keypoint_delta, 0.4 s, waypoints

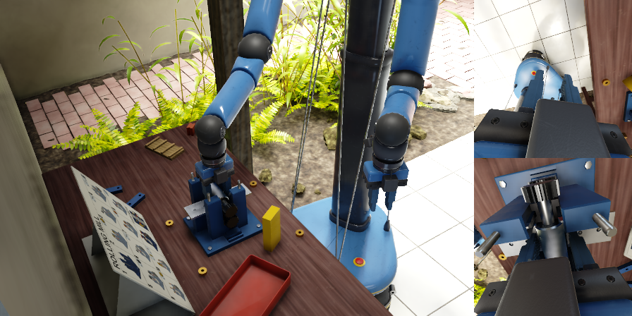R -114 867 994, 0 100 0, -87 0 -49, 48. L 306 815 871, 0 100 0, -100 0 -4, 30. Base. Camera 1778, -4 60 80, 100 7 0

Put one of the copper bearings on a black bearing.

R505442513493501497506501502 L500500500 B500500500
